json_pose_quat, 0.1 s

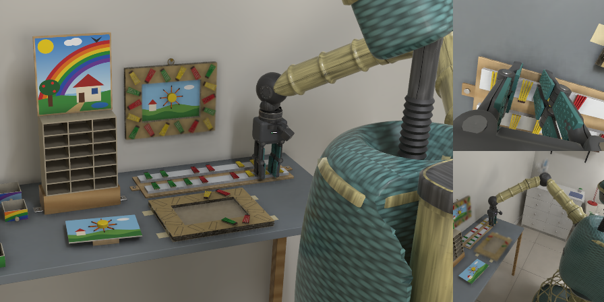R 850 -262 814, 0 1 -100, 12 99 1, 30. Base. Camera -745 789 1641, 80 -46 -38, -49 -87 4
{"arm": {"position": [0.850, -0.262, 0.814], "rotation": [0.001, -0.059, -0.998, -0.004], "gripper": 0.030}, "base": [0.000, 0.000, 0.000]}

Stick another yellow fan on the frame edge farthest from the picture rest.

{"arm": {"position": [0.851, -0.262, 0.814], "gripper": 0.009}}
